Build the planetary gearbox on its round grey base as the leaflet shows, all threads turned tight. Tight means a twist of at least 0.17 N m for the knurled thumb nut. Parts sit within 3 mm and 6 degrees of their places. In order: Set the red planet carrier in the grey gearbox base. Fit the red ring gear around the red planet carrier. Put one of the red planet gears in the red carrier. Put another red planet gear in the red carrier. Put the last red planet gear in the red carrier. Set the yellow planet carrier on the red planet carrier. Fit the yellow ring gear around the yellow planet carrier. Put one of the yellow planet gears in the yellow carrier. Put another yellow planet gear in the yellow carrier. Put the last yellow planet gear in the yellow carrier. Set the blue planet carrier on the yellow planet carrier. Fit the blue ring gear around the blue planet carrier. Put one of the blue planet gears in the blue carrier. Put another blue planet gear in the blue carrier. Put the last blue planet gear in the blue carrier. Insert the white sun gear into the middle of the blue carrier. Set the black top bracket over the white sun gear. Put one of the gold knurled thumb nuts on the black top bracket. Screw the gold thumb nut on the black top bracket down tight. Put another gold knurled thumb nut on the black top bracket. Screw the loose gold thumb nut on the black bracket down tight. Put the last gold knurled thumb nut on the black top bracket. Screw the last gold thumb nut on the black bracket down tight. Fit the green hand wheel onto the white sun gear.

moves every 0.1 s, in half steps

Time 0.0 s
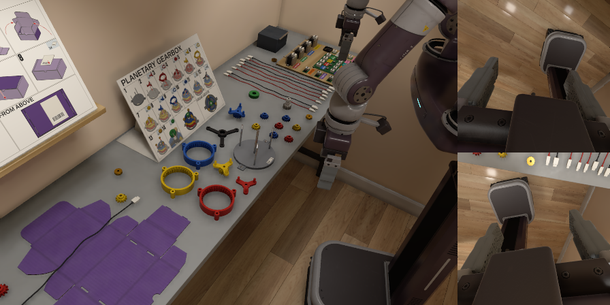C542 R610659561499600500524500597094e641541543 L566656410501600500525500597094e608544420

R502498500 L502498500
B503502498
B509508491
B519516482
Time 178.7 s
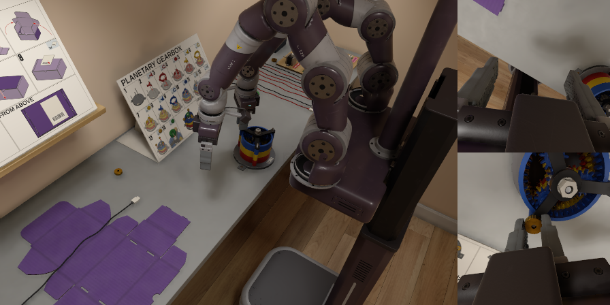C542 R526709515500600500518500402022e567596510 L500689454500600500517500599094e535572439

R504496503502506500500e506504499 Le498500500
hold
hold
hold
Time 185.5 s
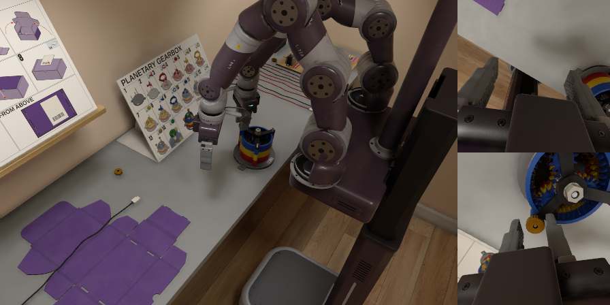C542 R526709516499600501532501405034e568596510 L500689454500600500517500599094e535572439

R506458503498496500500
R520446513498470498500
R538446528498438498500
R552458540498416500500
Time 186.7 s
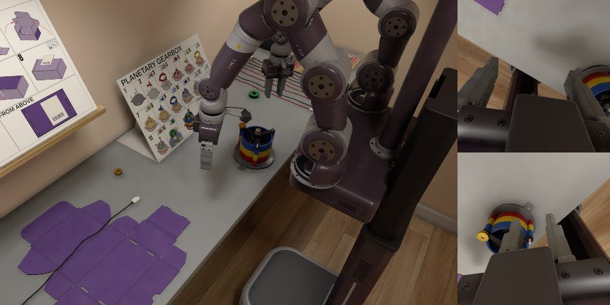C542 R554691539499600500593501538034e593579518 L500689454500600500517500599094e535572439

R552484542500414498500
R542488533500430498500
R529492523500452500500
R516494513500476500500
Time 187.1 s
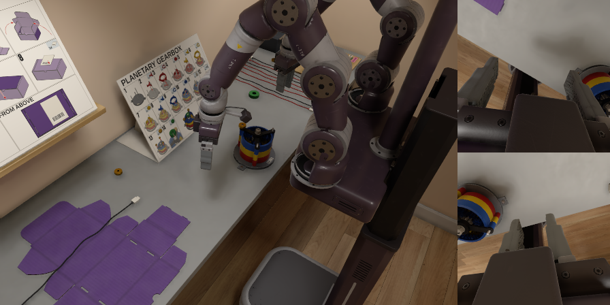C542 R562688546499600499563501577034e598577520 L500689454500600500517500599094e535572439

hold
R502498500502498498500
hold
R502500498
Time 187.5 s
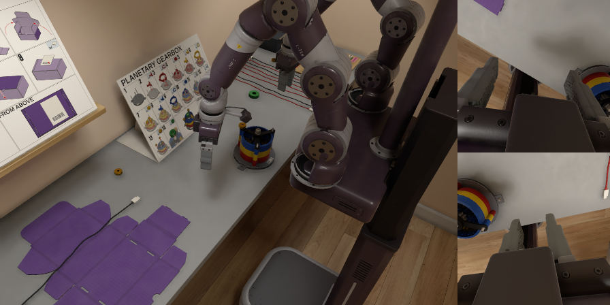C542 R563688547500600500560500580034e599577520 L500689454500600500517500599094e535572439

B501500500
B510500501
B524500501
R495500503 B537501502
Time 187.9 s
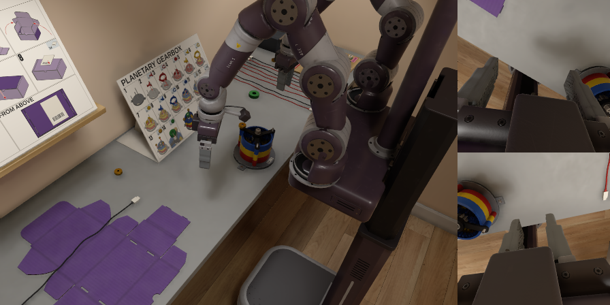C542 R561688548499600501560500580034e595577522 L498688455499600500517500599094e531572441

B540501502
B533500502
B517500501
hold
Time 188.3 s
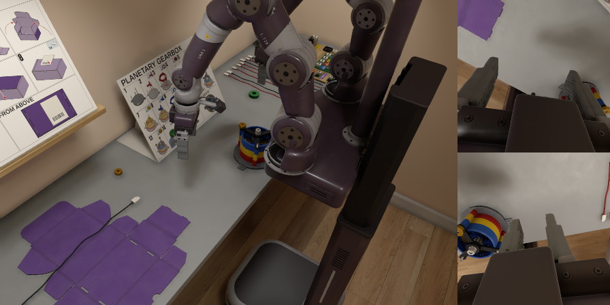C542 R546689557501600500560500580034e584577529 L483690464501600499516501599094e521572448

hold
hold
hold
hold
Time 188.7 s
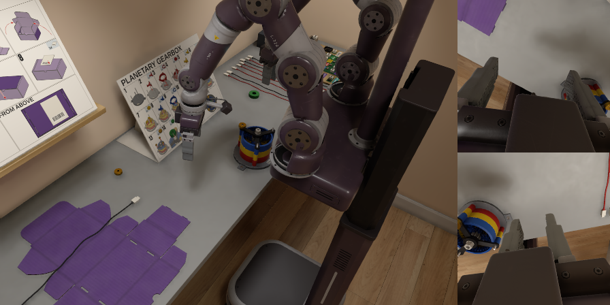C542 R550687555499600501560500580034e584577529 L487688461499600500516500599094e521572448

hold
hold
hold
L484504502500496500462
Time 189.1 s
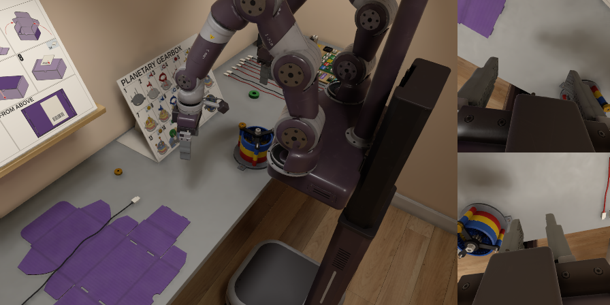C542 R548688556500600500560500580034e584577529 L486689463500600500516500599094e521572448

L454516511500490500500
L418528522500482500500
L397534527500476500500
L382538528500474500500
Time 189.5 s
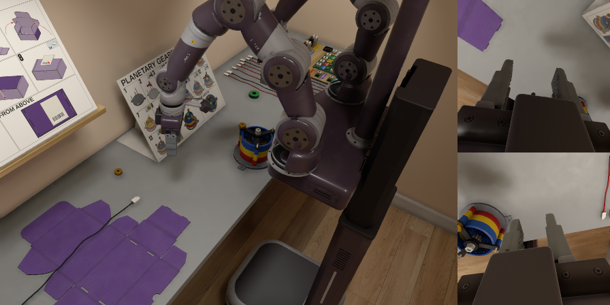C542 R548688556500600500560500580034e584577529 L471694466501600499505500600056e509580451

L378540530502472502500
L374542531501472504500
L376540529501472504500
L378544530500472502500
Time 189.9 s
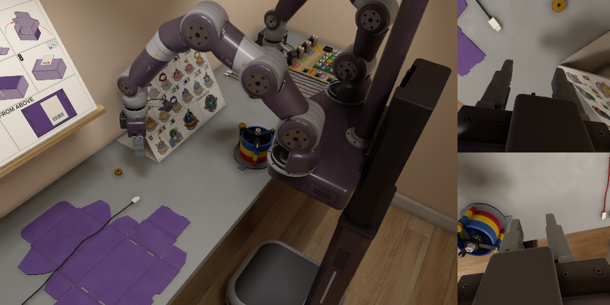C542 R548688556500600500560500580034e584577529 L445703473501600500485500599056e492596456

L389548527500474502500
L426558519502482502500
L464566509501492504500
L490564502
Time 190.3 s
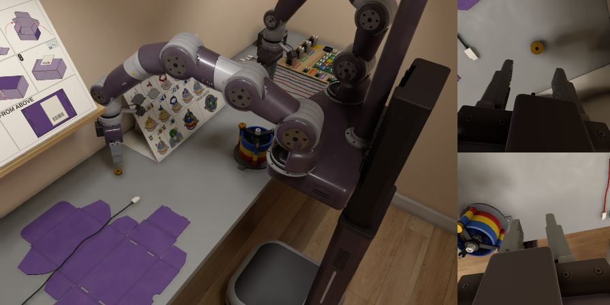C542 R548688556500600500560500580034e584577529 L429715477501600500472501596056e482616458

L500554502
L502530500
hold
hold
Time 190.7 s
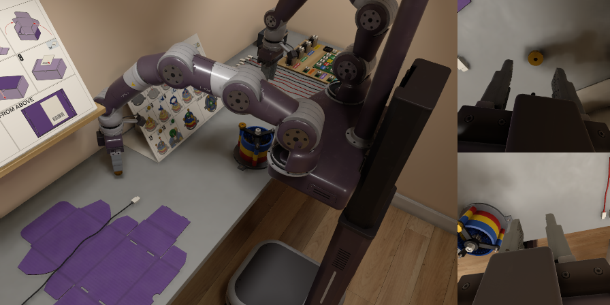C542 R548688556500600500560500580034e584577529 L429723477500600500472500596056e480621459

hold
hold
L502514502500500500483
L499530504
L499540504
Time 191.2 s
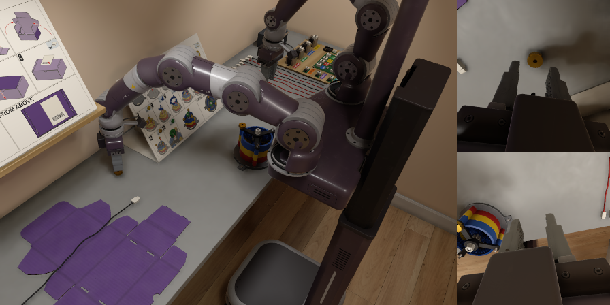C542 R548688556500600500560500580034e584577529 L429726477500600500472500596039e479624459

L499540504
L502534502
L502526500
hold
